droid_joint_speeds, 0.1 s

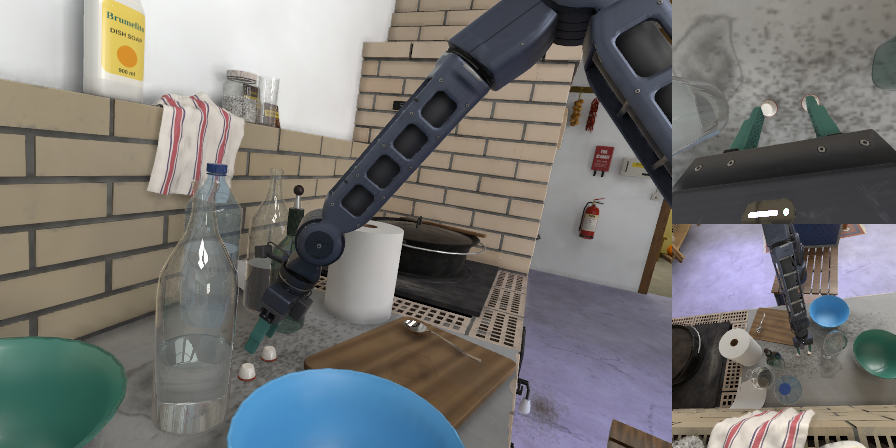R joints 6 33 20 117 -31 10 17, 833 69 62, 37 15 -92, 37 -93 -1, 59. Camera 340 534 412, 60 -78 -18, -77 -62 12

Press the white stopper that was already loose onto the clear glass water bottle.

[-0.08, 0.03, -0.03, 0.02, -0.03, -0.05, 0.01, 0.46]
